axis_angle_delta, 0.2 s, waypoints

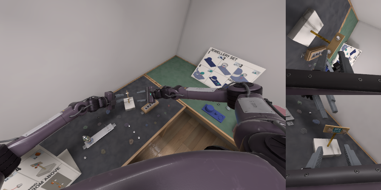R 584 -112 981, 40 79 -47, 88 -19 43, 50. L 592 9 1004, 40 -79 -47, 49 -25 84, 27. Base. Head -15 52. Camera 130 -20 1602, 59 -16 -79, -26 -97 0

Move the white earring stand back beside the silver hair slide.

right position: -0.7 -1.7 0.4; rotation: 0.23 0.65 -0.73 8.5; gripper: 5.6
left position: -0.3 -0.6 1.7; rotation: 0.93 -0.29 -0.23 8.8; gripper: 3.2
base: 0.0 0.0 0.0
